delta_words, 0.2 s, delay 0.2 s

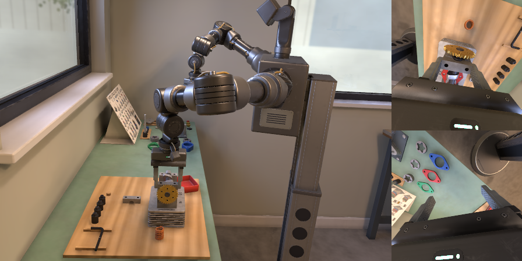R 13 387 1688, 0 100 0, 81 0 -59, 110. L -62 512 1019, 0 100 0, -100 0 -6, 65. Base. Camera 1533, 2 30 95, 100 -6 0

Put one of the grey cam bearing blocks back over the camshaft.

R right 0 L left 1 down 6 tipaway 0 close 12 B500500500
